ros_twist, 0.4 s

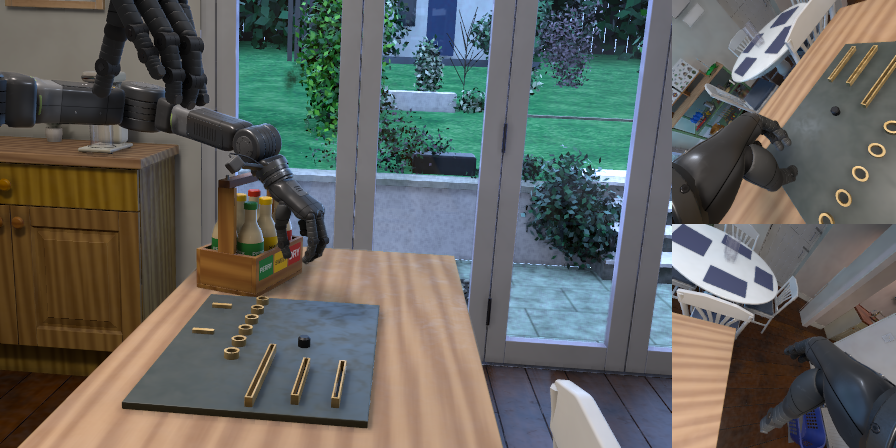R 595 -287 461, 0 0 -100, 94 -34 0, 96, tips 15 -12 123, 21 106 124, 4 106 125, -13 107 122, -28 104 102. L 573 361 135, -1 0 -100, -96 27 1, 30, tips 15 -24 124, 24 -69 125, 7 -70 125, -10 -40 66, -21 -40 59. Base. Camera 898 -899 494, -19 96 -23, 98 21 4

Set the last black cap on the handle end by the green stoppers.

right_twist: {linear: {x: 0.000, y: -0.001, z: 0.000}, angular: {x: 0.00, y: 0.00, z: 0.00}}
right_gripper: {position: 0.096}
right_thumb: {thumb_x: 0.000, thumb_y: 0.000, thumb_z: 0.000}
right_index: {index_x: 0.000, index_y: 0.000, index_z: 0.000}
right_middle: {middle_x: 0.000, middle_y: 0.000, middle_z: 0.000}
right_ring: {ring_x: 0.000, ring_y: 0.000, ring_z: 0.000}
right_little: {little_x: 0.000, little_y: 0.000, little_z: 0.000}
left_twist: {linear: {x: 0.075, y: -0.199, z: -0.103}, angular: {x: 0.00, y: 0.00, z: 0.00}}
left_gripper: {position: 0.030}
left_thumb: {thumb_x: 0.000, thumb_y: 0.000, thumb_z: 0.000}
left_index: {index_x: 0.000, index_y: 0.000, index_z: 0.000}
left_middle: {middle_x: 0.000, middle_y: 0.000, middle_z: 0.000}
left_ring: {ring_x: 0.000, ring_y: 0.000, ring_z: 0.000}
left_little: {little_x: 0.000, little_y: 0.000, little_z: 0.000}
cmd_vel: {linear: {x: 0.000, y: 0.000}, angular: {z: 0.000}}
